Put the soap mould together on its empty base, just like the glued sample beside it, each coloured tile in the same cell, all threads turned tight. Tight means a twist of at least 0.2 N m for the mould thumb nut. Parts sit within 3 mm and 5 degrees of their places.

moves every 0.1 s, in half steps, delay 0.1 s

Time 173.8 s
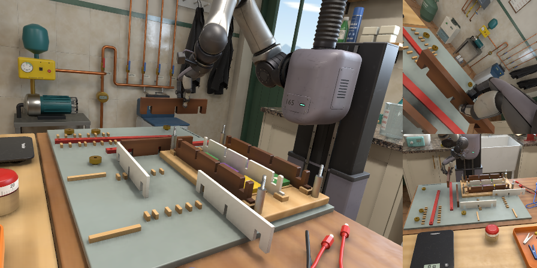C514 R490526445499600500448499585011t513529605i518549606m504557605r489549603e519440484

R595502420500498503500
R591510424500498503500
R580520434
R552530456
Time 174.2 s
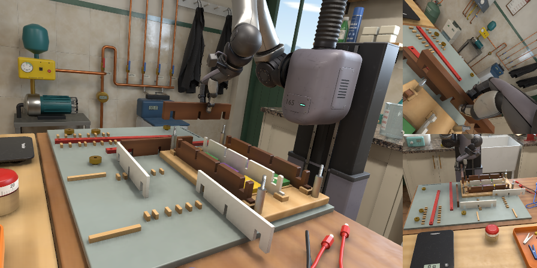C514 R507527430497600501446498584011t513529605i518549606m504557605r489549603e526439470

R525536480
R506526495
hold
R500502500
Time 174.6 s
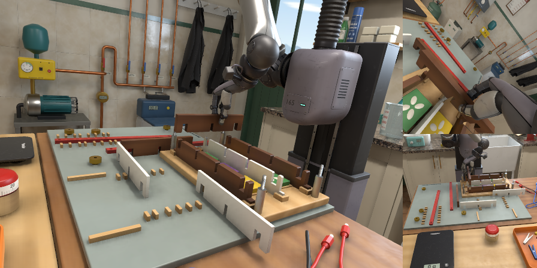C514 R514532425497600501446498584011t513529605i518548606m504557605r489549603e527442462

hold
hold
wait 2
R501506501497498497500
R500514503493498495500
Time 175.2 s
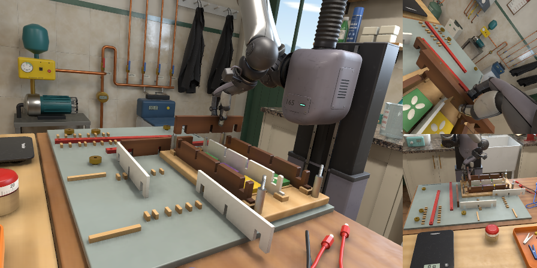C514 R514533425497600500446498584011t513529605i518548606m504557605r489549603e527442462

R499522501
R499524501496500496500
R500526500
R501526499
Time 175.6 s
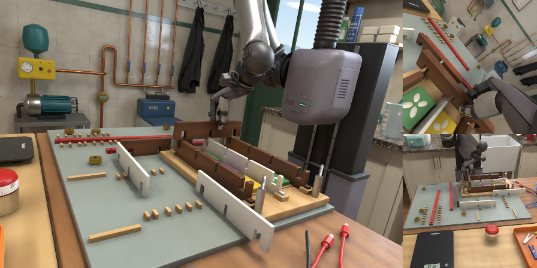C514 R513537425500600497445503584011t513529605i518548606m504557605r489549603e525443462

R501528499
R501528499
R501530501
R501530501
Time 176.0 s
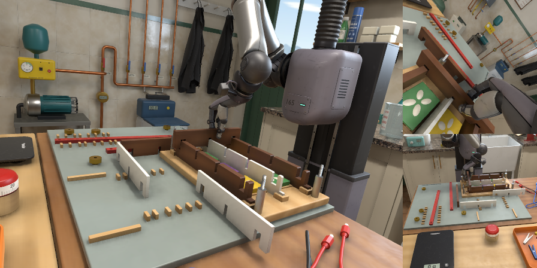C514 R513542425501600497445503584011t513529605i518548606m504557605r489549603e523446460

R501528501
R501524499
R501516499
hold
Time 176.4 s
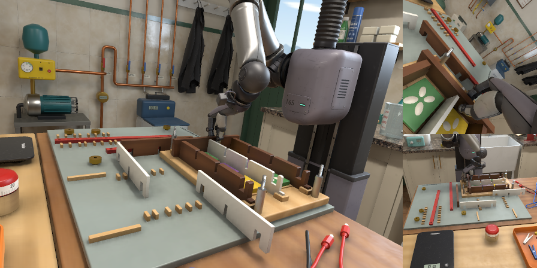C514 R513547425501600497445503584011t513529605i518549606m504557605r489549603e522448457

hold
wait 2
R501496499t499501500i500499500r500500499
R501492499t501500500i500499500r500499500
R501480499t500499500i500501500m500502500r500501500e511486506
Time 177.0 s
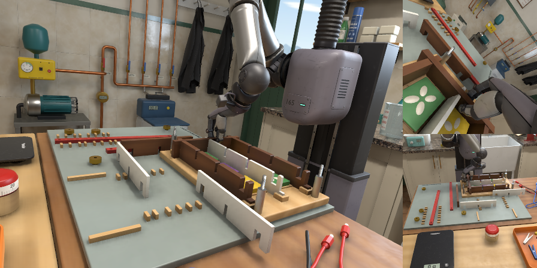C514 R513548425501600497445503584012t513528605i518549606m504557605r489549603e522449457

R500466500500498500500t500498500i500502500m500503500r500503500e513480515
R492442494500490503500t500497499i500504499m500505500r500504500
R480428486500480503500t500493499i500508499m500505500r500508500
R454436466501458501500t500494499i500506500m500502500
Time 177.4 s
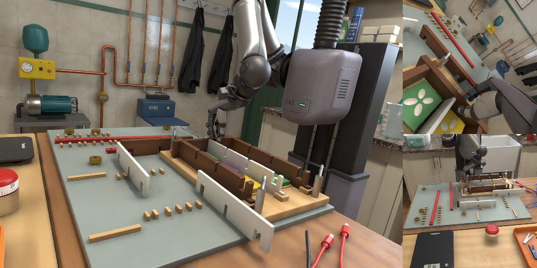C514 R513542425500600497444503583017t513526605i518551606m504560605r489552603e524445459

R431456449501436501500t500497500m500498500r500504500
R413478438501422501500m500495500
R406492434501416501500m500495500
R405498432501414501500
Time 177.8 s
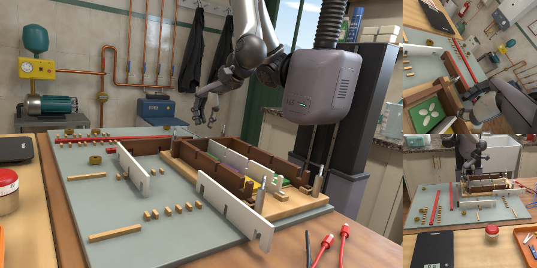C514 R502533417501600497419502559025t513521605i518557606m504560605r489558603e522444464

R405500432500412503500e464524516
R405500432500412503500
R405500432500412503500
R405502432500412503500
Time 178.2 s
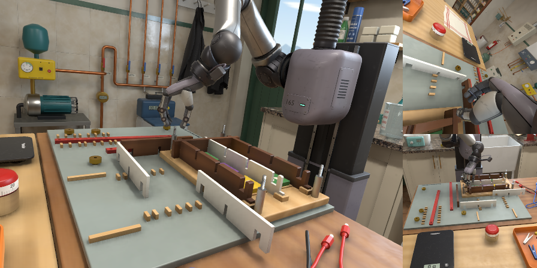C514 R485533405501600499400501510024t513521605i518557606m504557605r489558603e515448467

R407510435500416503500
R422532446500430503500
R443554460499448501500
R469560477499468501500
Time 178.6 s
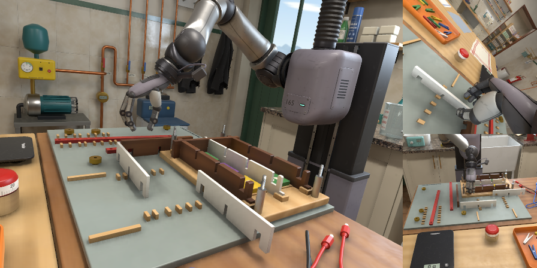C514 R468535393501600500408501460023t513521605i518557606m504557605r489558603e506458469

R488550489
R500530497
hold
hold
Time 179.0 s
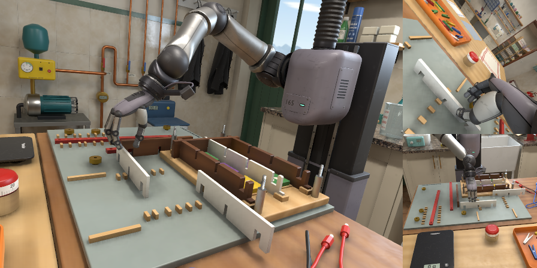C514 R464544391500600500415500447023t513521605i518557606m504557605r489558603e502465468

hold
hold
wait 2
R503514500
R501528499
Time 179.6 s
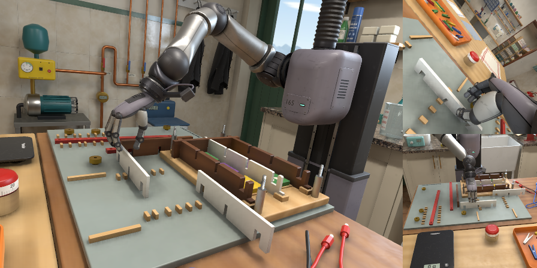C514 R464545391500600500415500448023t513521605i518557606m504557605r489558603e502466468

R501538499
R501538499
R503526500
hold
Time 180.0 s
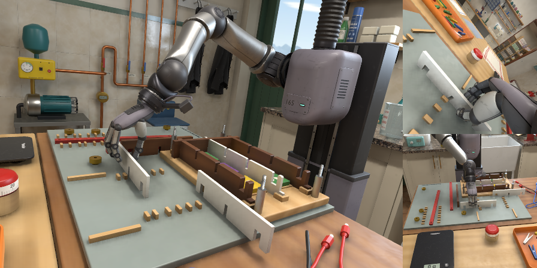C514 R464552390500600500415500448023t513521605i518557606m504557605r489558603e502468466

hold
hold
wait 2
Rt501511500i500492500r500490499
hold
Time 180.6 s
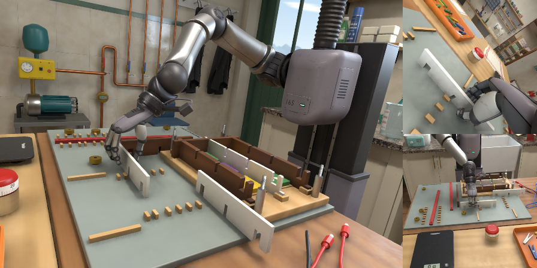C514 R464552390500600500415500448023t513522605i518557606m504557605r489558603e502469465

Ri500491500
Ri500495499
hold
Rt499501499i499498499
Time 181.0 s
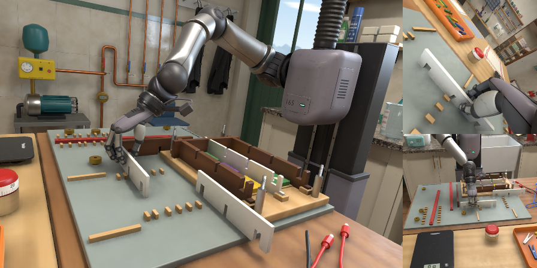C514 R464552390500600500415500448009t514531605i518548606m504557605r489548602e502469465

Rt499502498i499497499
Ri499496499
Rt499503498i499495499
Rt499504498i500495499
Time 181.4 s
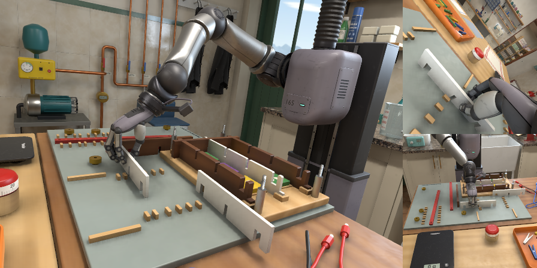C514 R464552390500600500415500448009t513531604i517547605m504557605r489548602e502469465

Rt499505499
Rt499506499i501496499
hold
hold
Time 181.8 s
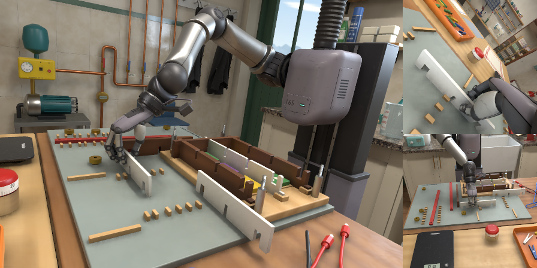C514 R464552390500600500415500448008t512531604i518546606m504557605r489548602e502469465

hold
R503482500
R503460500
R503430500
